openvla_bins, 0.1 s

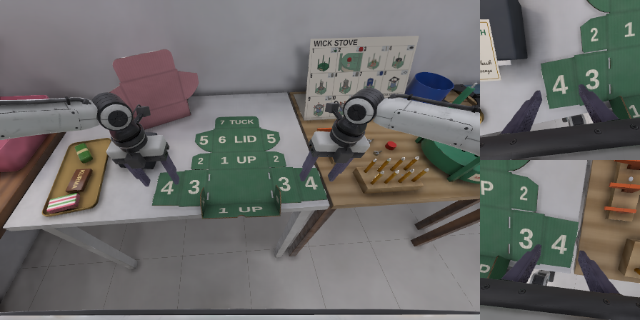R 239 50 619, -7 63 78, 100 2 8, 80. L -239 62 608, 8 62 78, 100 -8 -4, 80. Base. Head 0 52. Camera 569, 0 -62 -78

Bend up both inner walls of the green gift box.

128 128 128 128 128 128 160 128 128 128 128 128 128 160 128 128 128 128 128
